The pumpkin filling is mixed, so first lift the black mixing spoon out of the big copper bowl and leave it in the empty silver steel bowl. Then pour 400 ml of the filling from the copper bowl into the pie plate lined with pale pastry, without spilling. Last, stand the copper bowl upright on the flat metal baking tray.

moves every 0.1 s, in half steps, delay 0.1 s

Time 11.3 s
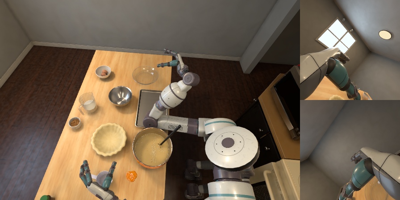C555 R525681464408515536534488593119t521486652i530630654m506630655e509773394 L440715299490510599595531506119t521513652i530370654m506370654e526816217

hold
R501500506t500503501i500497501m500496500
R506498517500502500500t500507501i500493501m500493500
R511494536t500510501i500490501m500490500
R515492554500504500500t500511500i500490500m500489500
R517490572t500510500i500490500m500489500
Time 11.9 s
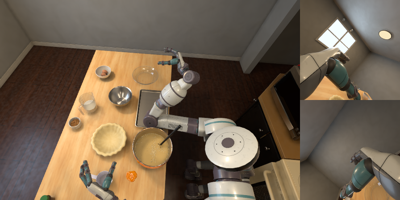C555 R526680469408515537535488593105t522495653i530620655m506621654e510772397 L440715299490510599595531506119t521513652i530370654m506370654e526816217

R519490587501502497500t500510500i500490500m500489500
R514488595501498494500t500511500i500490500m500489500
R508488596501492494500t500511500i500490500m500489500e520466565
R503490588501488494500t500505500i500499500m500499500e519468561
R498492577501486494500t501517499i500491499m500495499e518468552
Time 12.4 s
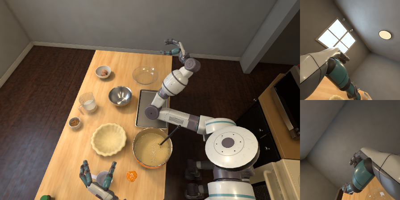C555 R529677492408518534532486594072t521511653i530604655m506604655e513764411 L440715299490510599595531506119t521513652i530370654m506370654e526816217

R495494555500486496500t500501500i500499500m500498500e514472538
R493496535501490497500t500501500i500499500m500499500
R496498517502494499500t499495500i500501500m500499500
R497500507i500499500m500499500
Rt500499500
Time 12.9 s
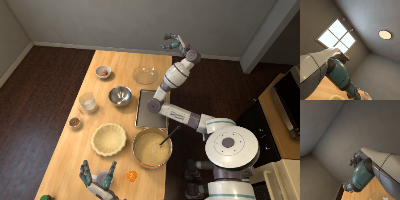C555 R528676503405521525522484596066t521515653i530602655m506603654e517758420 L440715299490510599595531506119t521513652i530370654m506370654e526816217

hold
hold
R502496499 L500496500
R502488499e502488499 L500488500e499488498
R502478499e503478498 L503478501e502478496
R503468501e504468495 L504468500e505466497
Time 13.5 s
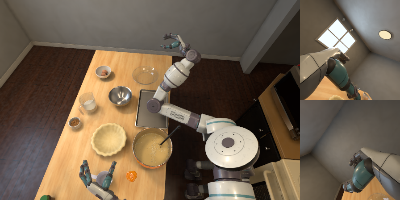C555 R528675503406521525522484596066t521515653i530601655m506602654e517757420 L440714299490510599595531506119t521513652i530370654m506370654e526815217

R503462501e504462495 L502460499e505458497
R502454499e504454495 L500452500e502452499
R500446500e505448497 L500446500e497448499
R500448500e505450497 L500446500e497450499
R502458499e505458497 L502456499e502456499
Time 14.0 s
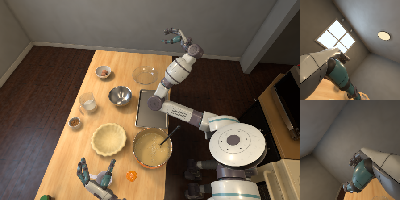C555 R529665503406521525522484596066t521515653i530601655m506602654e518746419 L440704299490510599595531506119t521513652i530370654m506370654e526803217

R502462499e504462495 L502460499501500502500e504460500
R500458500e504458495 L500458500e504458500
R500458500e503458493 L500458500e504456500
R500458500e503458493 L500456500e503454501
R503458501e503458493 L500458500e503454501
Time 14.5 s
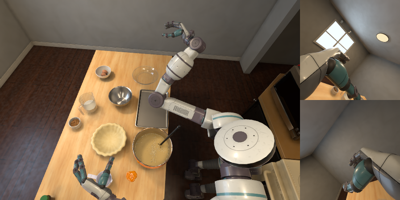C555 R529652503406521525522484596066t521515653i530601655m506602654e519735418 L441690299490509599595532506119t521513652i530370654m506370654e527791217

R503456501e503456493 L501456502e503452501
R503456501499500503500e505456492 L501458502498500501500e504454500
R500458500e505458492 L503456501e504454500
R500460500e505460492 L502458499e507456500
R502456499e506454491 L500456500e507452500
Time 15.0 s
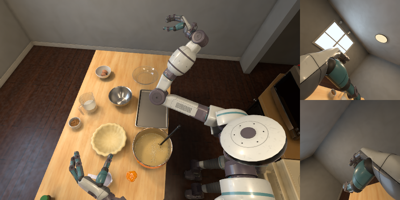C555 R530641503405520525522485596066t521515653i530601655m506602654e520723417 L441679299490510599594533506119t521513652i530370654m506370654e528779217

R502454499e505450490 L500452500e507450500
R502458499e507454489 L502454499e507452500
R502458499e507456489 L502456499e510454501
R503458501e509456487 L500458500e513452501
R501454502e509452485 L501454502e513448501
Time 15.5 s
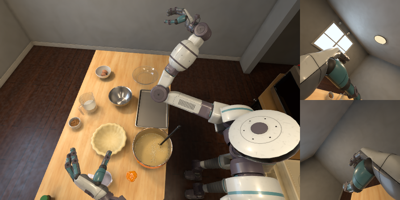C555 R530629503405520525522485596066t521515653i530601655m506602654e522711414 L441667299490510599594532506119t521513652i530370654m506370654e529767217

R501456502e511454484 L502456499e514448500
R500456500e512454481 L502456499e515450502
R499460498e513458480 L500460500e518450503
R497462499e516460476 L498464501e521450503
R496470500e518464472 L496474500e525454503
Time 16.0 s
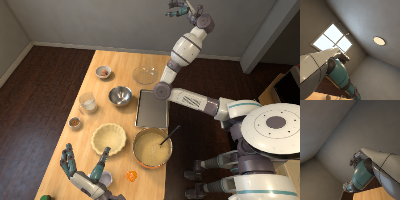C555 R530617503405520525522485596066t521515653i530601655m506602654e525699410 L442655299490509599594533506119t521513652i530370654m506370654e533753218

R494478501e520472471 L496482500e527460505
R491490501501500497500e512486478 L493496500499500498500e519476504
R490502499 L493508500501500497500e509494504
R490506499 L492512503
R496498500500500500500 L496500500
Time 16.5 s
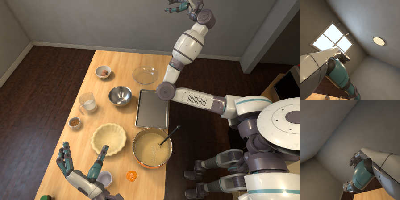C555 R529613503406521525522484596066t521515653i530601655m506602654e529694403 L441652299490510599595532506119t521514652i530370654m506370654e539745219

hold
hold
R506500494501496502500e504508510
R498506489503490501500e507522519
R488518481507484500500e510534524
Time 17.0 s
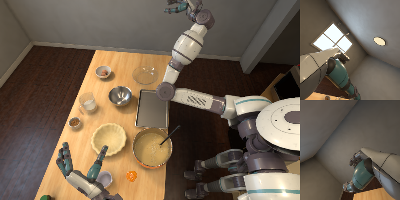C555 R528614502405521524521484596066t521515653i530601655m506602654e529694404 L440653299490509599595531506119t521514652i530370654m506370654e538745219

R484524475510476501500e507530515
R484530467510468501500e507532512
R486530459511464503500e515542524
R489536455513462501500e513542518
R484542456513460501500e504530502
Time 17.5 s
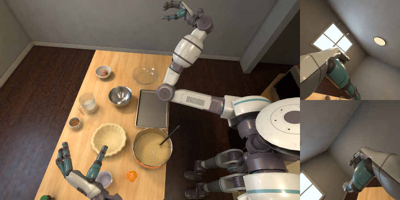C555 R524620494402519505500476597066t521515653i530601655m506602654e531704409 L440652299490509599595532506119t521514652i530370654m506370654e538745219

R483540454514460503500
R484542451514460503500e507532503
R487542449513460501500e516544514
R491544451513460501500e514540510
R493544450513462501500e516546511
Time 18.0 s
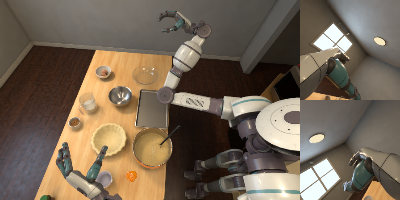C555 R521630482404519477472465589066t521515653i530601655m506602654e533714410 L440653299490510599595531506119t521514652i530370654m506370654e538745219

R490548447514462500500e525564522
R492548446514460500500e537574529
R494550445513460501500e540576527
R497550443511460503500e543578523
R499554442513460501500e547580522
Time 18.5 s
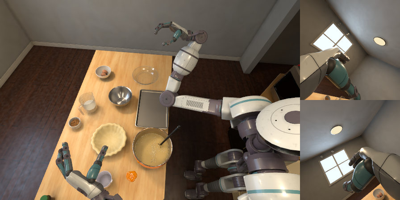C555 R519644465419523447443454567066t521515653i530601655m506602654e540731414 L440652299490509599595532506119t521514652i530370654m506370654e538745219

R500552439514460503500e550578520
R500552439513460501500e557578519
R501556438513460501500e570582525
R503556437513460501500e581584532
R504560434513460501500e591584533
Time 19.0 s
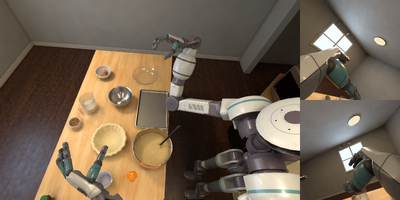C555 R520658448440531426425446538066t521515653i530601655m506602654e555752420 L440652299490509599595531506119t521514652i530370654m506370654e538745219

R507562432511460503500e597578534
R509560431511460503500e601568536
R509564428513460501500e598558536
R511564427513462501500e586546529
R513564426511462503500e566538511
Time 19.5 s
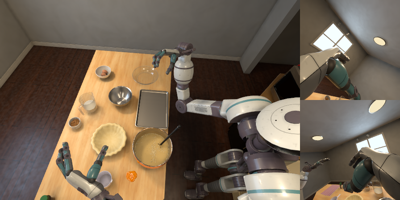C555 R523675430468540414418442503066t521515653i530601655m506602654e580770430 L440653299490510599595531506119t521514652i530370654m506370654e538745219

R513566423510460501500e543532494
R514568420513460501500e547528499
R517570418514462500500e546524502
R520572419513462501500e555520513
R522572418513462501500e542520502
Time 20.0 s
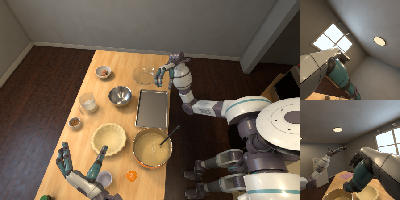C555 R528693410497551414424443470066t521515653i530601655m506602654e594779431 L440653299490510599595531506119t521514652i530370654m506370654e538745219

R523572417513462501500e539516506
R524572414513462501500e538512507
R525574416512464500500e530512503
R528574416513464501500e534504512
R530572415513466501500e526504507
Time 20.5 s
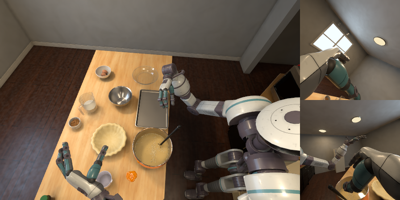C555 R536712388524560424440447440066t521515653i530601655m506602654e605783432 L440652299490509599595531506119t521514652i530370654m506370654e538745219

R529564425513470501500e518502506
R524556436510474501500e518494517 L500502500
R515540453507480500500e513492520
R510526470503488501500
R505514485
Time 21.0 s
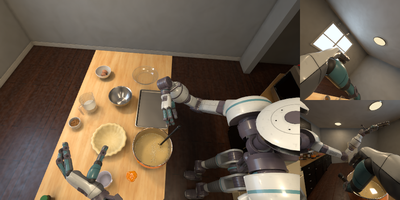C555 R544727371541567438458454422066t521515653i530601655m506602654e610782436 L440652299490509599595532506119t521514652i530370654m506370654e538745219

hold
hold
hold
R501508494500498500500t500502500i500498500m500499500
R506516487t500505500i500495500m500495500
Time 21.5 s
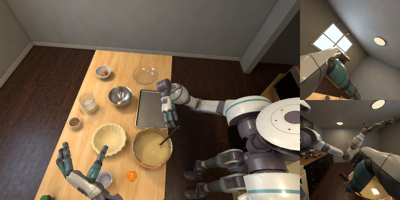C555 R544729369542567439460454421066t521515653i530601655m506602654e610783435 L440652299490509599595531506119t521514652i530370654m506370654e538745219

R511528476500496500500
R517538471501496502500t500504500i500495500m500495500
R519542467501496502500t500504500i500495500m500495500
R519540469500496500500i500494500m500495500
R517532475t500504500i500494500m500495500
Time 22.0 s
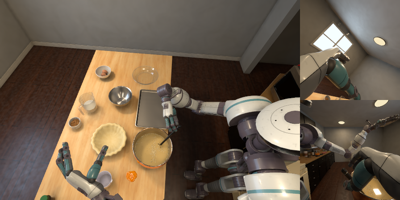C555 R547736364543568441462454420055t522520653i530595655m506596654e614787432 L440653299490510599595531506119t521514652i530370654m506370654e538745219

R515526479t500504500i500494500m500495500
R511518484t500504500i500494500m500495500
R508512490t500504500i500494500m500495500
Rt500504500i500494500m500495500
Rt500504500i500494500m500495500
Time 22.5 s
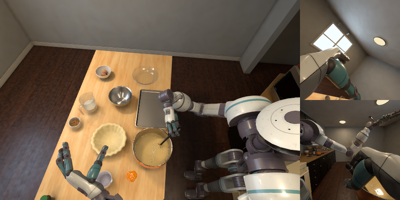C555 R551743358544568441463454419040t522526653i530585655m506587654e620790429 L440652299490509599595531506119t521514652i530370654m506370654e538745219

Rt500504500i500494500m500495500
Rt499504500i500494500m500495500
Rt499505500i500494500m500495500
Rt500505500i500494500m500495500
Rt500505500i500494500m500495500
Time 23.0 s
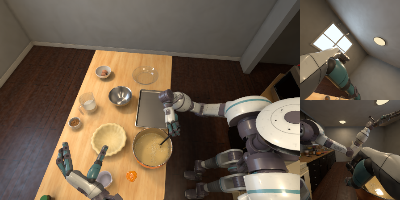C555 R551743358544568441463454419025t521532653i530576655m506579654e620790429 L440652299490509599595531506119t521514652i530370654m506370654e538745219

Rt500505500i500494500m500495500
Rt500505500i500493500m500495500
Rt500505500i500494499m500495500
Rt500505500i500496499m500495500
Rt500505500m500495500
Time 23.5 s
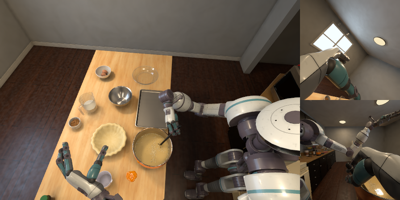C555 R551743358544568441463454419009t522539653i530566655m506571654e620790429 L440652299490509599595531506119t521514652i530370654m506370654e538745219

Rt500505500m500495500
Rt500505500m500496500
Rt500505500
Rt500505500
R500494500t500505498i500498499m500498499
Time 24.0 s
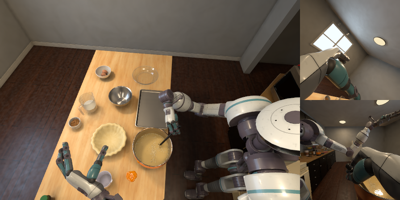C555 R551743358544568441463454419000t522546654i530564654m506565655e620790429 L440652299490509599595531506119t521514652i530370654m506370654e538745219

R500484500t501515494i500490496m500494497
R500470500t502517493i500488495m500493496
R499458498t502514495i499490496m500496498e472490504
R497442499501502502500e464484506
R496430500499506503500e458480512
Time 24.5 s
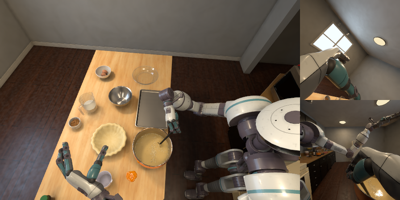C555 R551738358544568441464454419000t521551652i530564654m506561653e616788430 L440652299490509599595532506119t521514652i530370654m506370654e538745219

R494420501499508503500t502514495e455474519
R494418501499510503500t503516494i500488495m500497498e453472520 L498502501499500498500
R492412503499512506500t503520492i500486494m501496498e451466519 L501496502
R490414504498512504500t504523490i500483492m501495497e452466518
R492422503498510504500t504526489i499481492m501494497
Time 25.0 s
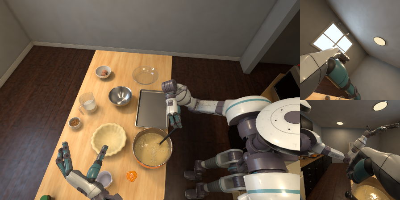C555 R549717359537569439459453422000t521552652i530564654m506561652e604781435 L440652299490510599595531506119t521514652i530370654m506370654e538745219

R494432501498510504500t505528486i497480490m500492496
R496452500t505530485i496479490
R496468500498506501500t505528486i497479490
R498484501t503521490i498485493m501496498
Rt503514494i500488495m501498499
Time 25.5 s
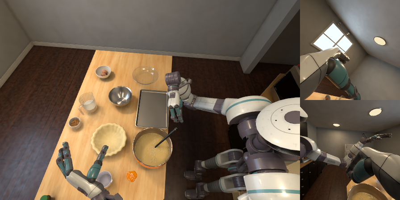C555 R547701359531570435455451425000t520554651i530563654m505560652e595773439 L440653299490510599595531506119t521514652i530370654m506370654e538745219

R500500500t502507496i500494497m500501500
Rt500499499i497500500m499502501
Rt500496501i499502501m499503502
Rt500497501 Lt500501500i500498499
Rm500502501 Lt500509496i500489495m500494497
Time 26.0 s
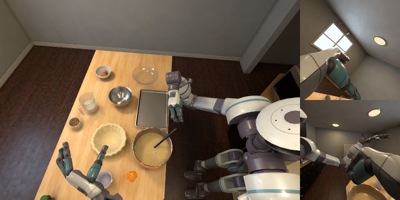C555 R547701359530570435454451426000t520551651i531564655m505562653e595773439 L440652299490510599595531506119t521514652i530370654m506370654e538745219

Lt498518491i500480488m500486491
Ri499499500m501500500 Lt501525484i500476482m500475483
Rt501501500i499499499 Lt501522484i500479483m500475481
Ri499498499 Lt498513487i500491491m500485487
Lt499506493i500495494m500493493
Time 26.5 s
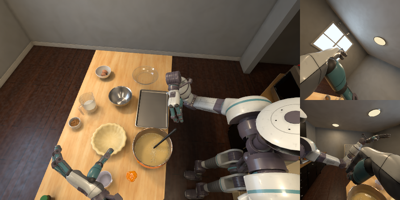C555 R547701359530570435454451426000t520549652i531564655m506564654e595773439 L440652299490510599595531506119t522539638i530345637m506346639e538745219

Lt500502496m500498497
Rt501501500
hold
Rt501502500
R500502500
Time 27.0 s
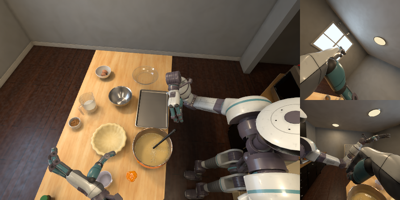C555 R547701359531570435454451426000t520550652i531564655m506564654e595773439 L440652299490510599595531506119t521544630i530340631m506339631e538745219

R498508504498498501500t501493502i500507501m500509501
R493518507497494499500t501479502i500521502m500519501
R487532513494490499500t501472501i500524501m500524500
R481546519492488498500t500478500i499524499m500516499
R475560525489484497500t500488499m500515499e518536465
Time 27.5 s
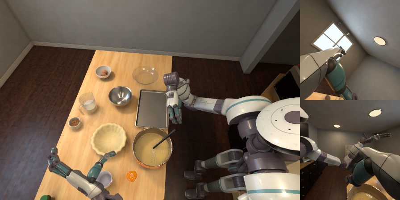C555 R546704360533568435457449425028t521533654i531582656m506581655e596775437 L440652299490510599595531506119t521544630i530340631m506339631e538745219

R473570529488480496500
R470576531486478497500
R468578532486478497500
R470578531486478497500e515504502
R473576529489480497500e514494519
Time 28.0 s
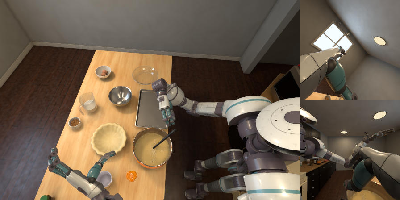C555 R539722368546558433468441426054t521521653i530596655m506596654e601784428 L440652299490510599595531506119t521544630i530340631m506339631e538745219

R480572524490482499500e516486533
R487568513492486498500e514494519
R497558502494490499500e514502503
R505548492497492499500
R511536488
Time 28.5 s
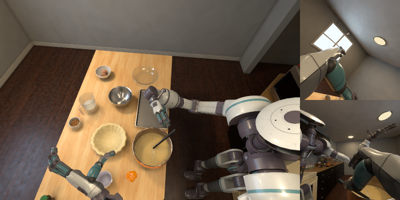C555 R535740373557551435478434428055t521521653i530596655m506596654e605783432 L440652299490510599595531506119t521544630i530340631m506339631e538745219

R513526487
R510518489500500500500
R506512494
R502506496
hold
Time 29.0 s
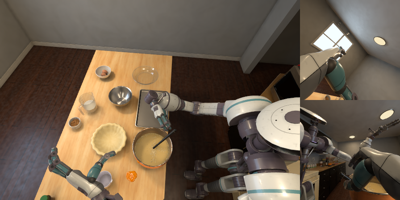C555 R538746370559550436479433428055t521521653i530596655m506596654e608786430 L440652299490510599595531506119t521544630i530340631m506339631e538745219

hold
Rt500501500
R504506495499498503500t500505500i500496500m500497500e503498505
R506514487t500506500i500495500m500495500e507496512
R512522478499496503500i500495500e512494516
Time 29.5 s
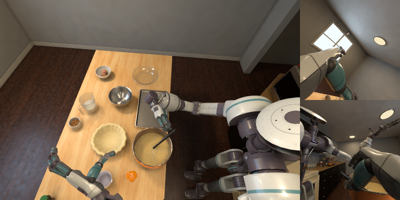C555 R538747369558551437480433428053t521522653i530595655m506596654e609786430 L440652299490510599595531506119t521544630i530340631m506339631e538745219

R516528473498494504500t500504500i500495500m500495500e513500506
R520526471i500495500m500496500
R521524473498498501500t500503500i500495500m500496500
R517516482t500503500i500495500m500496500
R510510489t500503500i500495500m500496500
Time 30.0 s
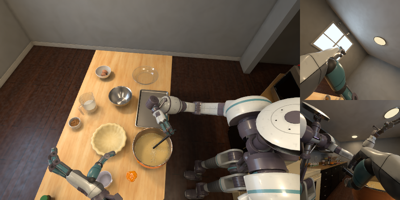C555 R542753363559551438484432429039t521528653i530586655m506588654e613787431 L440653299490510599595531506119t521544630i530340631m506339631e538745219

R504504495t500504500i500495500m500496500
Rt500504500i500495500m500496500
Rt500504500i500495500m500496500
Rt500504500i500495500m500496500
Rt500504500i500495500m500496500
